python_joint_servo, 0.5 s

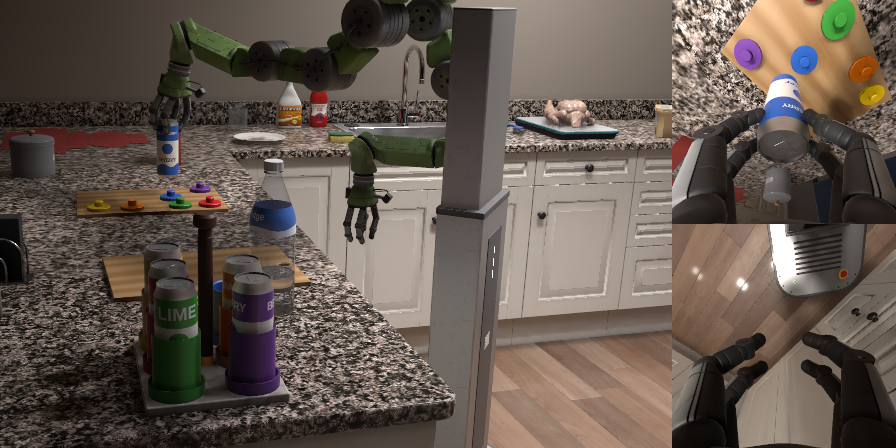R joints 1 -27 -6 122 146 107 62, 247 -201 808, 0 0 -100, 12 99 0, 40, tips 18 -28 147, 18 28 146, -18 28 146, -18 -28 146. L joints -15 48 32 25 33 -110 -43, 728 37 1107, 25 -1 -97, 5 100 0, 39, tips 19 27 146, 18 -28 146, -18 -29 146, -18 27 146. Torso joints 829. Base. Camera -575 1971 1471, 37 -89 -26, -92 -39 3
right.servo_j([0.014, -0.479, -0.111, 2.129, 2.549, 1.859, 1.089])
right.gripper.move(0.040)
right.move_thumb(0.018, -0.028, 0.147)
right.move_index(0.018, 0.028, 0.146)
right.move_middle(-0.018, 0.028, 0.146)
right.move_ring(-0.018, -0.028, 0.146)
left.servo_j([-0.261, 0.845, 0.554, 0.430, 0.569, -1.919, -0.751])
left.gripper.move(0.039)
left.move_thumb(0.019, 0.027, 0.146)
left.move_index(0.018, -0.028, 0.146)
left.move_middle(-0.018, -0.029, 0.146)
left.move_ring(-0.018, 0.027, 0.146)
torso.move(0.829)
base.move(0.000, 0.000, 0.000)

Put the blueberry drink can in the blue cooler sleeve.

right.servo_j([0.015, -0.478, -0.111, 2.129, 2.548, 1.861, 1.087])
left.servo_j([-0.099, 0.351, 1.137, 0.609, 0.778, -2.320, -0.472])
left.gripper.move(0.024)
left.move_thumb(0.019, 0.009, 0.140)
left.move_index(0.018, -0.002, 0.136)
left.move_middle(-0.018, -0.002, 0.137)
left.move_ring(-0.018, 0.002, 0.137)
